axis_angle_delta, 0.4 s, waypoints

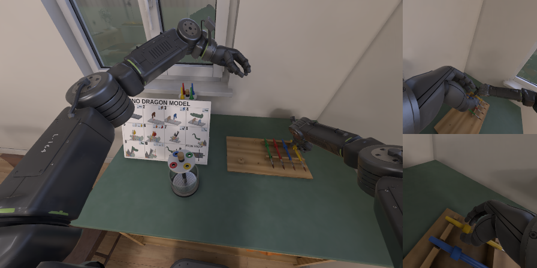R 678 -400 842, 30 13 -95, 3 -99 -13, 24, tips 13 21 104, 20 57 106, 6 58 105, -8 34 56, -18 33 50. L 615 -61 1219, -48 -68 -56, -81 58 0, 19, tips 13 -24 104, 20 -55 105, 5 -55 105, -8 -34 56, -18 -33 50. Base. Camera 137 10 1395, 71 10 -70, 14 -99 0

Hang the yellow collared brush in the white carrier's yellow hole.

right position: -0.1 0.0 -0.4; rotation: 0.14 0.24 0.96 0.5; gripper: 1.0; thumb: 0.0 0.5 0.0; index: 0.0 -1.0 0.0; middle: 0.0 -0.8 0.0; ring: 0.0 0.0 0.0; little: 0.0 0.0 -0.1
left position: 0.0 0.0 0.0; gripper: 1.9; thumb: 0.0 0.0 0.0; index: 0.0 0.0 0.0; middle: 0.0 0.0 0.0; ring: 0.0 0.0 0.0; little: 0.0 0.0 0.0
